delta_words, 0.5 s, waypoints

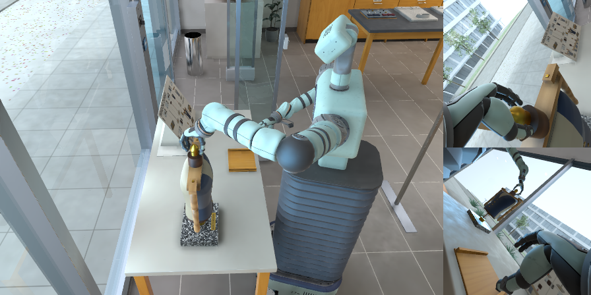R 186 1021 1322, -53 77 -37, -63 -64 -44, 64, tips 13 1 105, 20 78 105, 5 78 105. L -103 720 853, -2 100 -2, 88 1 -47, 39, tips 12 -11 104, 20 -62 105, 5 -63 105. Base. Camera 1142, -1 64 77, 100 1 0

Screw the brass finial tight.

R right 0 tipaway 0 open 1t500500500i500500500m500501500 L right 2 down 1 near 5 tipaway 1 ccw 11 tipright 1 close 2t500496500i500498500m501498500 B500500500
